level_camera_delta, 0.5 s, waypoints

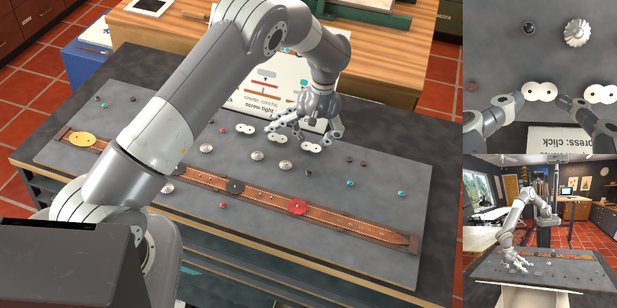R 232 897 915, 0 100 0, -93 0 38, 40, tips 0 -33 176, 30 125 157, 0 31 178, -30 124 158. Base. Camera 958, 0 73 69, 100 -1 0

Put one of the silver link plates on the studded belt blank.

R499517501500500500500t500500500i500500500m500500500r500501500 B500500500
